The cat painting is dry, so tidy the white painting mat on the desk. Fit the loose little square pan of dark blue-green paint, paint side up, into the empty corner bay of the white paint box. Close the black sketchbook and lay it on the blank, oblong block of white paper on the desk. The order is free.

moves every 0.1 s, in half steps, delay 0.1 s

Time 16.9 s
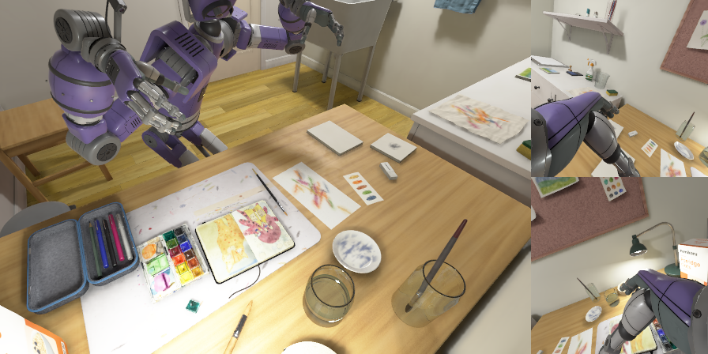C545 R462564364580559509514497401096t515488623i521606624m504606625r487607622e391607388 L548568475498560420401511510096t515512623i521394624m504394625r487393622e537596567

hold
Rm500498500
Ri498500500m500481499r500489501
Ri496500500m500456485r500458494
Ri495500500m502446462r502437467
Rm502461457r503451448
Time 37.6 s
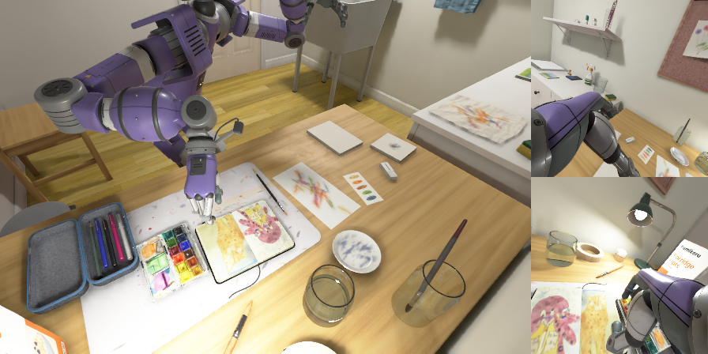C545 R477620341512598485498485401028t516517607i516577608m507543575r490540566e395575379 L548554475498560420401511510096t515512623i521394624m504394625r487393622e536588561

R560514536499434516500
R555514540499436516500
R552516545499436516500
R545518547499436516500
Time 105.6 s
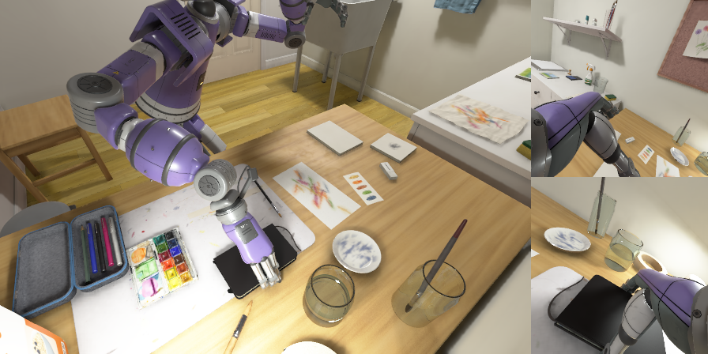C545 R501640322508600506558500418096t515483620i521605624m504597625r487597622e418569370 L548554475498560420401511510096t515512623i521394624m504394625r487393622e536588561

R497512501506500506500
hold
Rt501503502
hold
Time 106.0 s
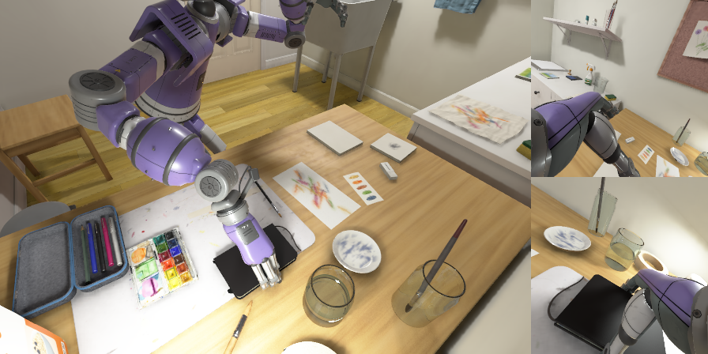C545 R501639322506600507558502418096t515482620i521605624m504597624r487597622e420567370 L548554475498560420401511510096t515512623i521394624m504394625r487393622e536588561

hold
hold
hold
R499512502502500501500t499508502
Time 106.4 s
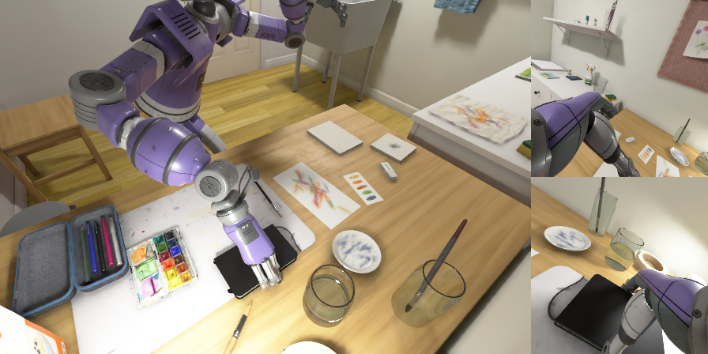C545 R501639322506600507558502419096t516480620i521605624m504597624r487597622e419567370 L548554475498560420401511510096t515512623i521394624m504394625r487393622e536588561

R499510502t499512503i499495501m499497501
R496508502502500501500t499515504i499493502m500496501r500499500
R497506501502502501500m500495501
R497504501500502500500m500494501r501498500
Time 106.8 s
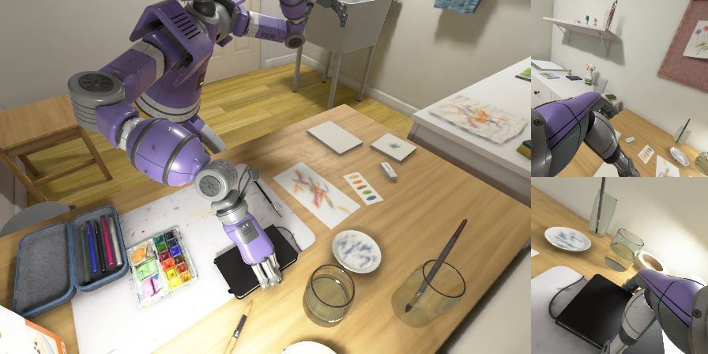C545 R501639322507600506558501419096t516484621i521606624m504598625r487598622e419568370 L548554475498560420401511510096t515512623i521394624m504394625r487393622e536588561

R497504501500500500500i500492503
hold
Rt498510502r500497500
hold
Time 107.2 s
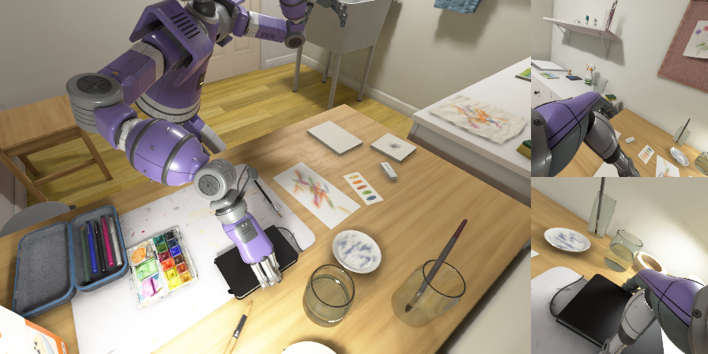C545 R501639322508600505558500418096t517486622i521606624m504599625r488598621e418569370 L548554475498560420401511510096t515512623i521394624m504394625r487393622e536588561

hold
R499500502
R499496502t496507501i500491503m500492500
R500494500
R500490500
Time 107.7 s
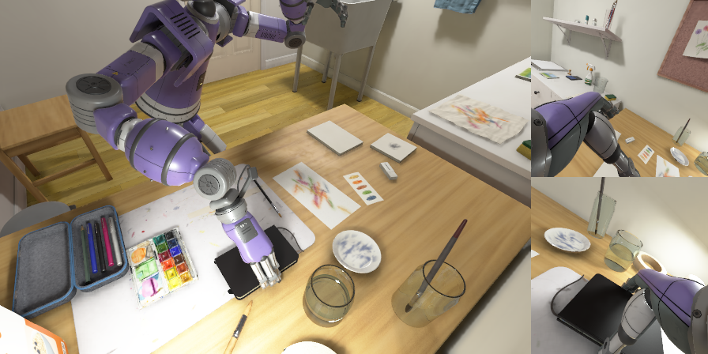C545 R501639322507600505558500418096t517488623i521606624m504598625r487599621e417569370 L548554475498560420401511510096t515512623i521394624m504394625r487393622e536588561

R500486500
R500484500i501491503r500495501
R500486500
R500486500
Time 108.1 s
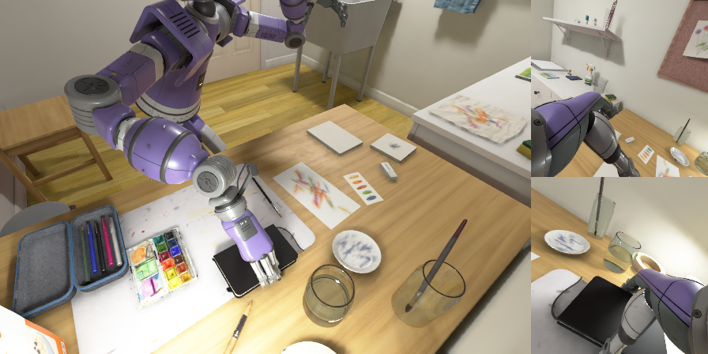C545 R500637322507600506558501418096t516488622i521605624m504597625r487599621e417570370 L548554475498560420401511510096t515512623i521394624m504394625r487393622e536588561

R500488500
R500494500
hold
hold
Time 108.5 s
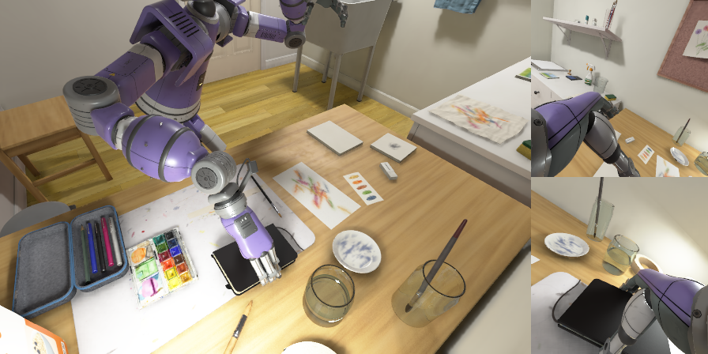C545 R500634322507600506558501418096t516488622i522604625m504597625r487598621e416570370 L548554475498560420401511510096t515512623i521394624m504394625r487393622e536588561

R492500512499490502500
R483498522497478501500
R475498529497470501500
R473496530499468502500
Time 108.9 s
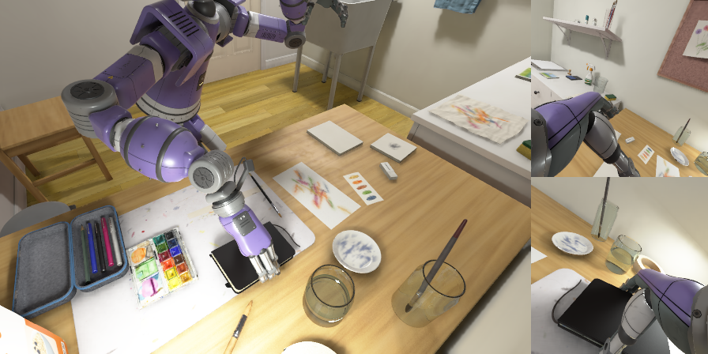C545 R499635324506600505563500423096t516488622i522604625m504597625r487598621e413574372 L548554475498560420401511510096t515512623i521394624m504394625r487393622e536588561

R472498534499464502500e459538521
R471498536499462502500t497505501i498492502m502494500r500494501e461534522
R470498538497462501500e467532521
R471498536497462501500e469526520
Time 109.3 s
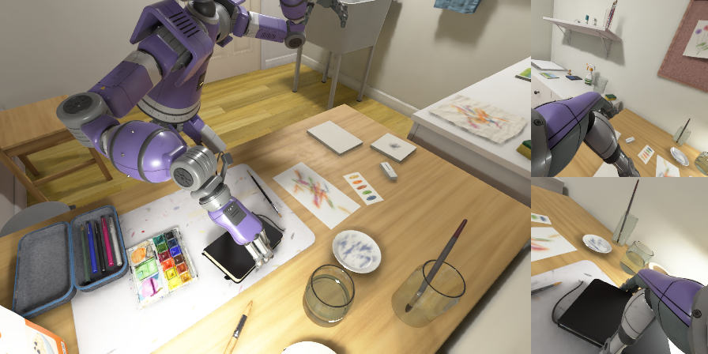C545 R493634331504600505580500441096t516487622i522604625m504597625r487598621e404583376 L548554475498560420401511510096t515512623i521394624m504394625r487393622e536588561

R470500538497462501500
R470500538499460502500
R472498539499460502500
R473498537497460501500
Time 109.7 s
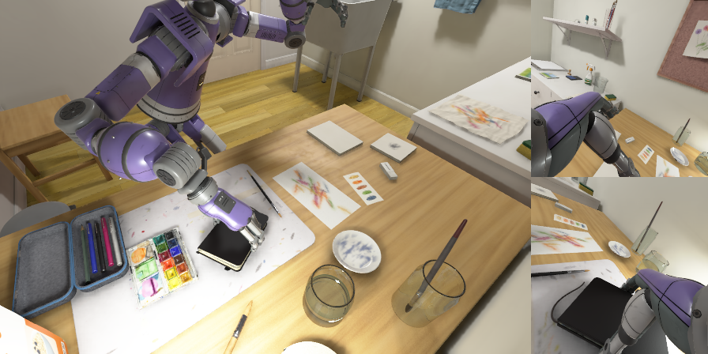C545 R487634339503600504593499464096t516486622i520603625m505596625r487598622e398588380 L548554475498560420401511510096t515512623i521394624m504394625r487393622e536588561

R473498540497462501500
R474500543497462501500
R475498544499462502500
R475500544499460502500
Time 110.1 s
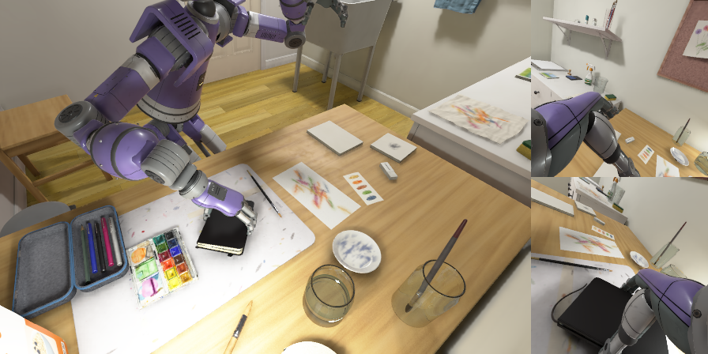C545 R482633347502600502600498491096t515486622i520603625m505596625r487598622e394592384 L548554475498560420401511510096t515512623i521394624m504394625r487393622e536588561

R477498545497460501500
R477500545498462499500t498507501i500493502m500495500r501495501
R477498545498462499500
R475500548497462501500
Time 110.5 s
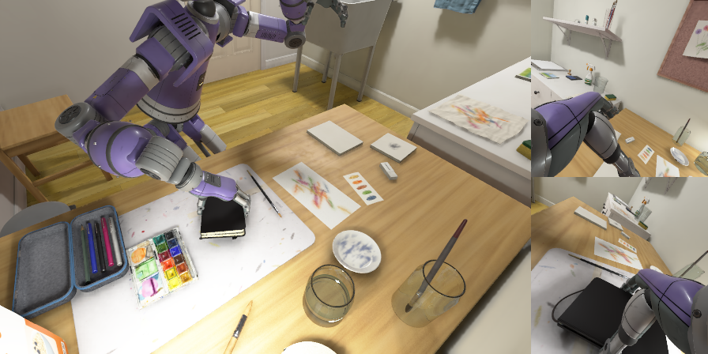C545 R477633356502600501598498519096t516487622i520603625m505596625r487598622e391594387 L548554475498560420401511510096t515512623i521394624m504394625r487393622e536588561

R478498550497464501500
R479498556498466499500
R483498561498468499500e483502515
R485500562498472499500e482502517
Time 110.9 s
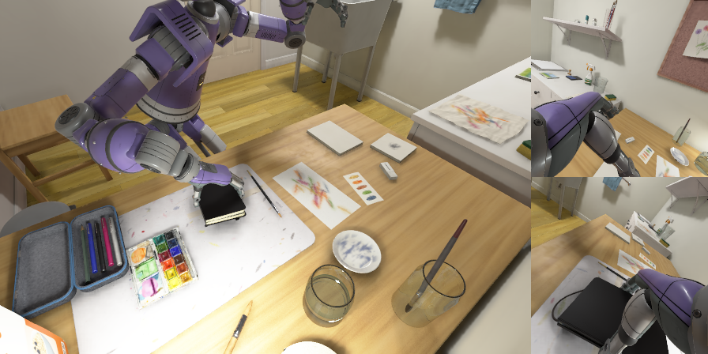C545 R472633366502600499590498543096t516487622i521604625m505596625r487598622e389596390 L548554475498560420401511510096t515512623i521394624m504394625r487393622e536588561

R490500561498480499500e484504516
R495502564499486497500e484510520
R501502563498494499500
R504502558498498499500
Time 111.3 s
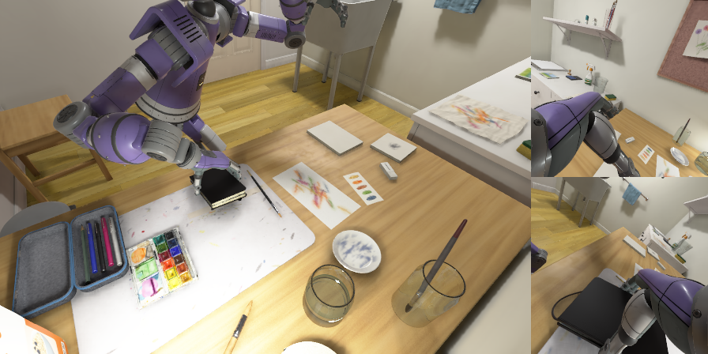C545 R470633379504600498582498557096t516487622i521604625m505596625r487598622e385597394 L548554475498560420401511510096t515512623i521394624m504394625r487393622e536588561

R503502538
hold
hold
hold
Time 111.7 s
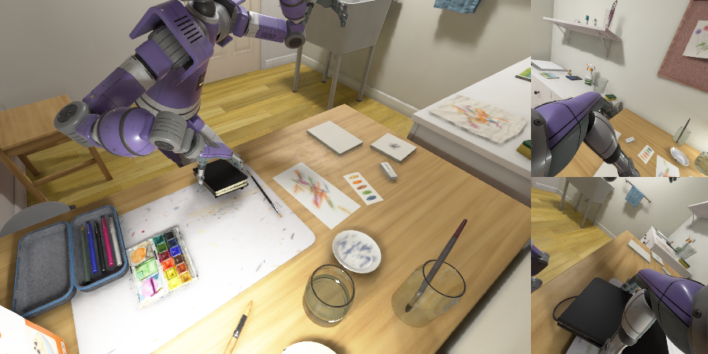C545 R470634387504600497582498558096t516487622i521604625m505596625r487598622e383599396 L548554475498560420401511510096t515512623i521394624m504394625r487393622e536588561

hold
R509500516498500499500
R518500531497500498500
R524498543i501493502m499496500r501496501
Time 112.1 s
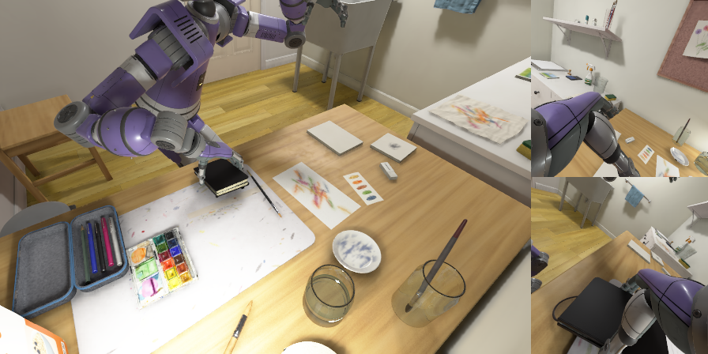C545 R472634390505600497582498558096t516487622i521604625m505596625r487598622e383599396 L548554475498560420401511510096t515512623i521394624m504394625r487393622e536588561

R526498547498500496500
R533500551498500496500
R538500552497498498500
R545500552497498498500
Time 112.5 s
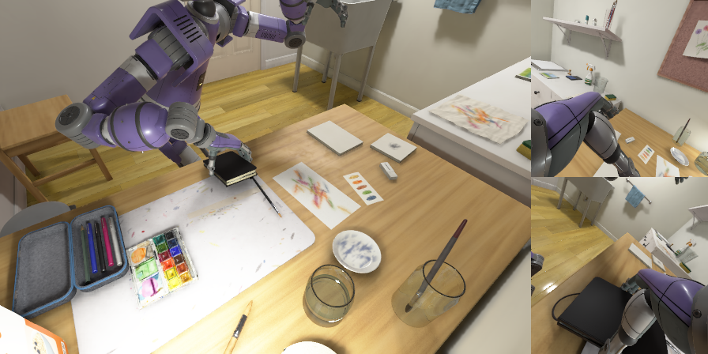C545 R477634398506600495582498558096t516487622i522604625m504596625r487598622e384599395 L548554475498560420401511510096t515512623i521394624m504394625r487393622e536588561

R549500550
R551498546
R554498546
R555500544499500497500e561454445
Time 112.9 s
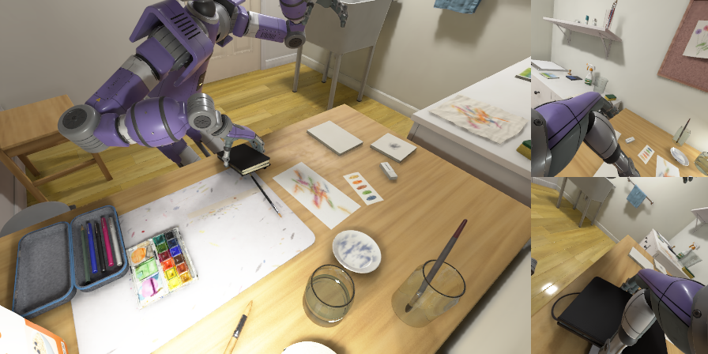C545 R487634408507600494581498558096t516487622i522604625m504597625r487598622e392596387 L548554475499560420401511510096t515512623i521394624m504394625r487393622e536588561

R555500544
R553498540
R553498536r500497501
R552498530498502499500e619338452
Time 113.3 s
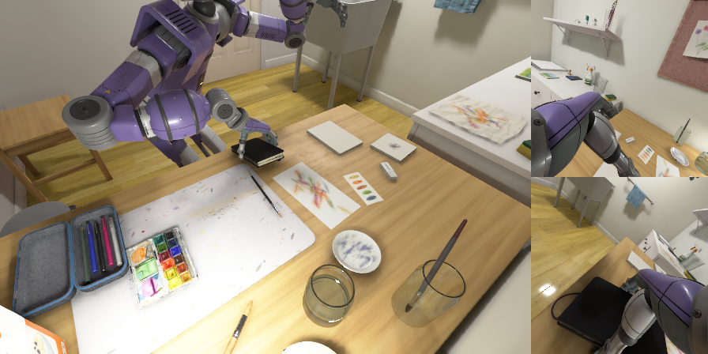C545 R498634417508600494581497559096t516487622i522604625m504597625r487598622e407584375 L548554475499560420401511510096t515512623i521394624m504394625r487393622e536588561

R548500530e627340477
R549500538e621390495
R554500541503498499500
R557500541
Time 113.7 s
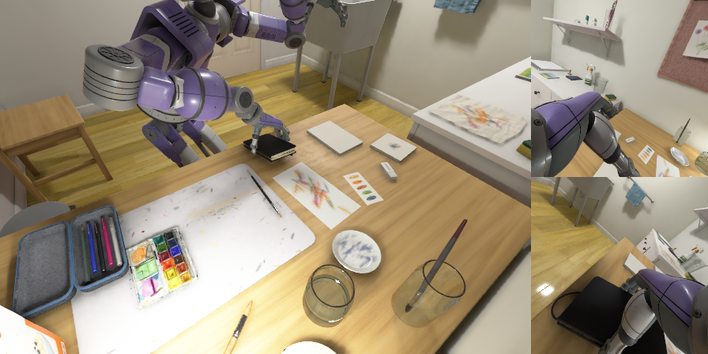C545 R508634424507599493582498558096t516488622i522604625m504597625r487599622e431555369 L548554475499560420401511510096t515512623i521394624m504394625r487393622e536588561

R558498539
R556498538
R551498535
R545500533
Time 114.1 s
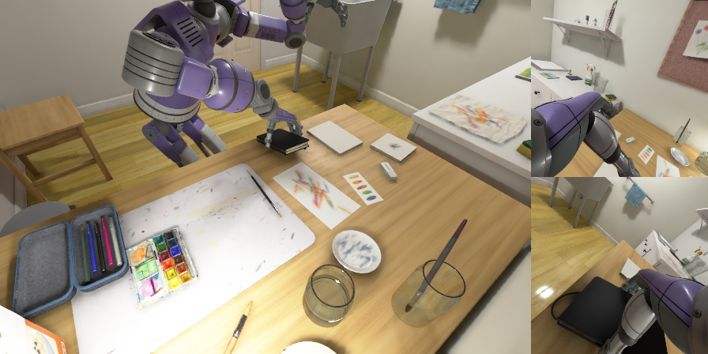C545 R520634432507600494581498558096t516488622i522604625m504597625r487599622e450549372 L548554475499560420401511510096t515512623i521394624m504394625r487393622e536588561

R541500528
R532498521i499493502m501495500r501498500
R517498511
hold
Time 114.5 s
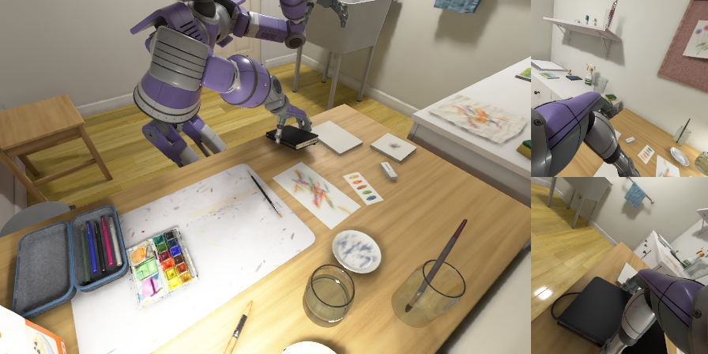C545 R527634437507600494581498558096t516488622i521604625m504597625r488599622e463548376 L548554475498560420401511510096t515512623i521394624m504394625r487393622e536588561

hold
hold
R511498512497500498500
R523498527495500497500
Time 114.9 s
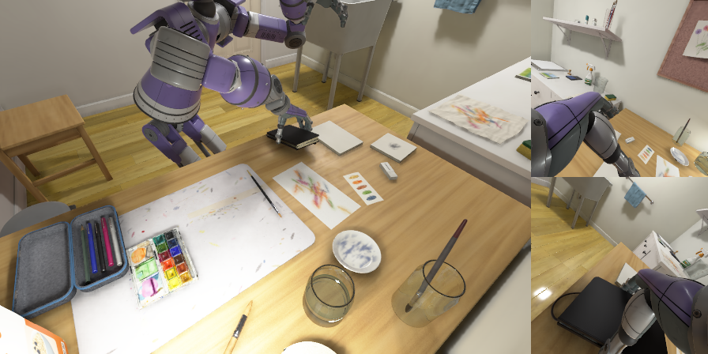C545 R528634437508600494581497558096t516488622i521604625m504597625r488599622e462549376 L548554475498560420401511510096t515512623i521394624m504394625r487393622e536588561

R531498533
R530498530498500496500
R533496527
R533498527
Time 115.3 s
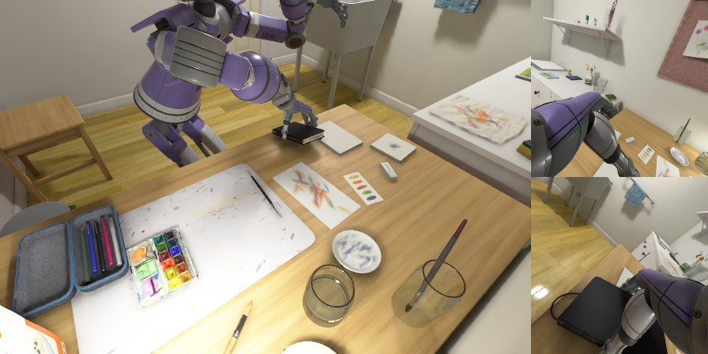C545 R534633443510599491581497558096t516488622i521604625m504597625r488599622e470549379 L548554475498560420401511510096t515512623i521394624m504394625r487393622e536588561

R535498526
R531500526
R520500516
hold
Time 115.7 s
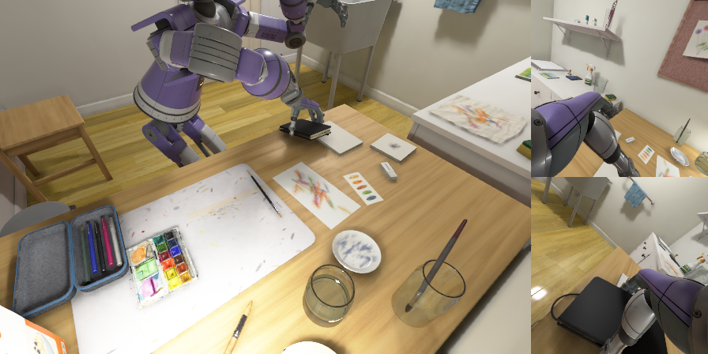C545 R541633449510599491581497558096t516488622i521604625m504597625r488599622e479549385 L548554475498560420401511510096t515512623i521394624m504394625r487393622e536588561

R500498500
Rt499506501r500497501
R502498501
R512500508e509514504
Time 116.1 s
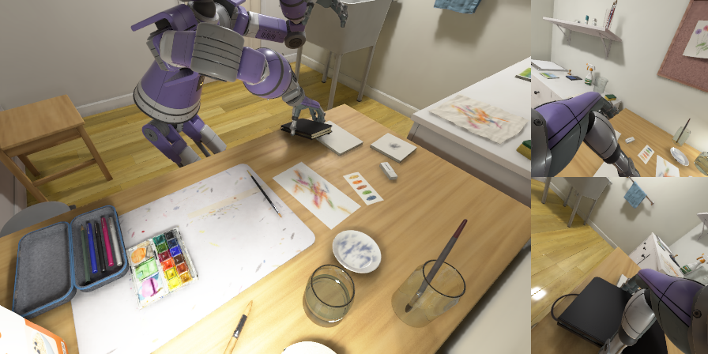C545 R541633449510599491581497558096t516488622i521604625m504597625r487599622e479549385 L548554475498560420401511510096t515512623i521394624m504394625r487393622e536588561

R523500516e517522507
R532500521e526520515
R532500521
R532500521e527510521
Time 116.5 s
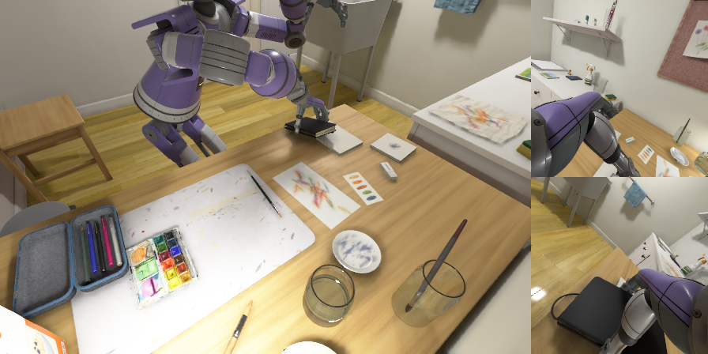C545 R545633452510599491581497558096t516488622i521604625m504597625r487599623e482552386 L548554475498560420401511510096t515512623i521394624m504394625r487393622e536588561

R530500523e523512516
R532500521e520524513
R532500521503500499500e518540509
R531504518503500502500e510556499
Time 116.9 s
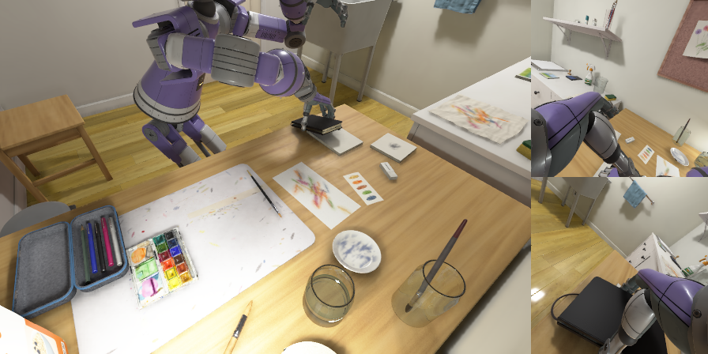C545 R552634457510599492581497558096t516488622i521604625m504597625r487599623e488557390 L548554475498560420401511510096t515512623i521394624m504394625r487393622e536588561

R533502515508500503500e507568500
R530506508508500506500e506566502
R529502500511500505500e502548501
R524504492513500506500
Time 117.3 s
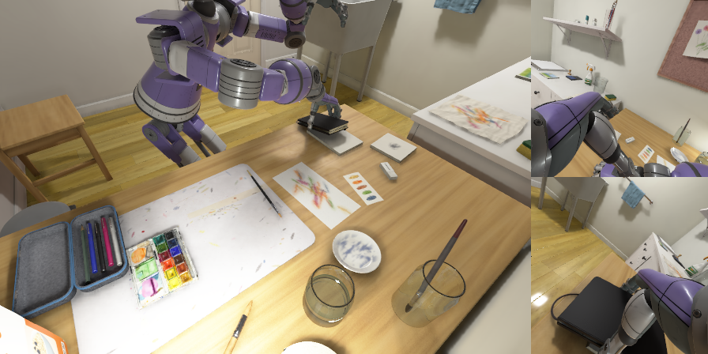C545 R559634459506600498581496558096t516488622i521604625m504597625r487599623e489569390 L548554475498560420401511510096t515512623i521394624m504394625r487393622e536588561

R522502486514500507500
R519500479514500507500e500490500
R520500475514500507500e500486500
R520500470511502505500e496494495
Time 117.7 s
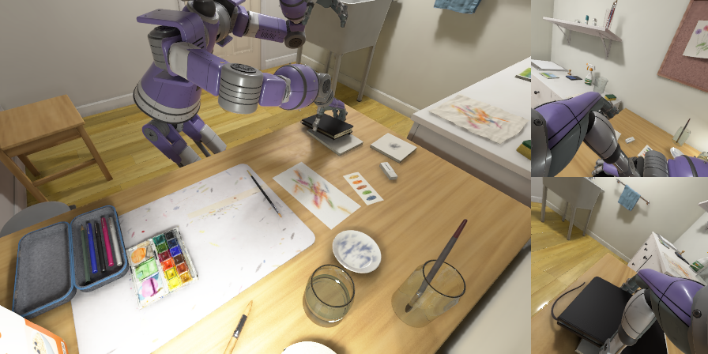C545 R562635456501600507581495558096t516488622i521604625m504597625r487599623e489569390 L548554475498560420401511510096t515512623i521394624m504394625r487393622e536588561

R519502472509502504500e498502496
R516504472507500504500e498502499
R517500475506500502500e500500500
R515502478505500503500e502504501
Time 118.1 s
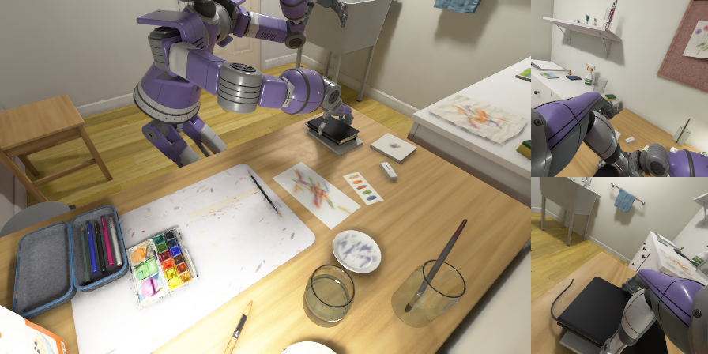C545 R566635451498599513582494557096t516488622i521604625m504597625r487599623e488569390 L548554475499560420401511510096t515512623i521394624m504394625r487393622e536588561

R512504482503500502500e503506502
R508498488e503500502
Re502500501
R501500498
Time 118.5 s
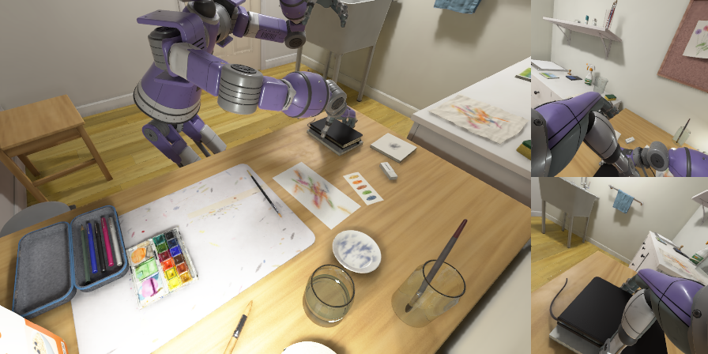C545 R568636448497599515582493557096t516488622i521604625m504597625r487599623e488570390 L548554475498560420401511510096t515512623i521394624m504394625r487393622e536588561

hold
R500500500
hold
R498500499502500501500
R499504497t497506501i500492502r500498500
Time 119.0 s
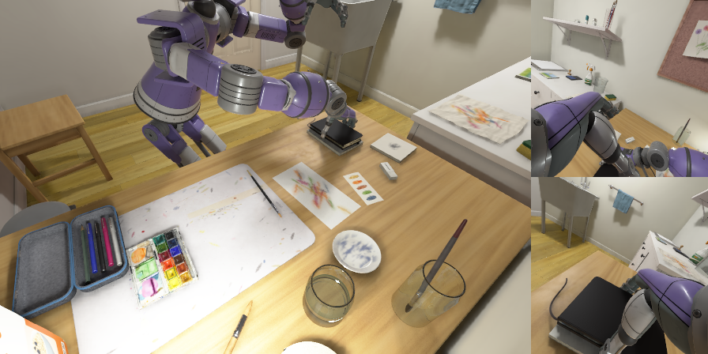C545 R568636448497599515582493557096t516488622i521604625m504597625r487599623e488570390 L548554475498560420401511510096t515512623i521394624m504394625r487393622e536588561

R499506497504498501500
R501504498e502502501
R501504498e503496502
hold
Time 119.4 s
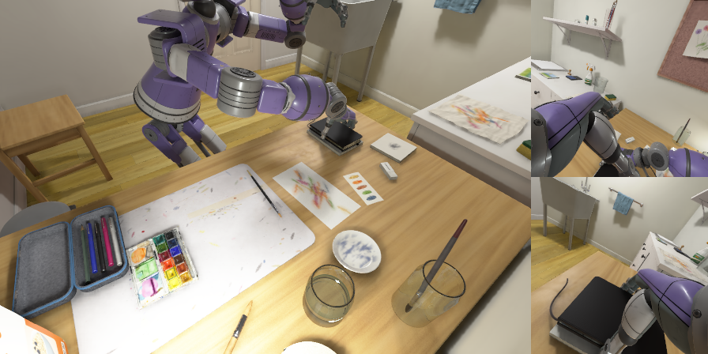C545 R568637447497598518581492558096t516488622i521604625m504597625r487599622e488571390 L548554475498560420401511510096t515512623i521394624m504394625r487393622e536588561

hold
hold
Rt499503501i500496501m500498500r500498500
Rt499500500i500499500m500499500r500500501
Rt500499500i500501500m500501500r500501500
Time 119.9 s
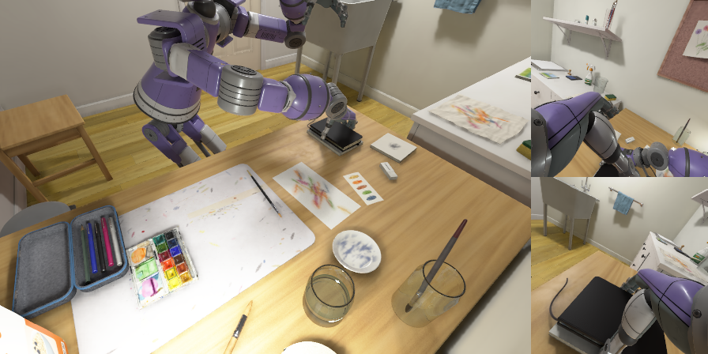C545 R568637447497598518581492558096t516487622i521604625m504597625r487599622e488570390 L548554475498560420401511510096t515512623i521394624m504394625r487393622e536588561

Rt500499499i500502500m500502500r500502500
Rt500498499i500502500m500502500r500502500
Rt500497498i500501499m500503500r500503500
Rt500492495i500511494m500513497r500512495
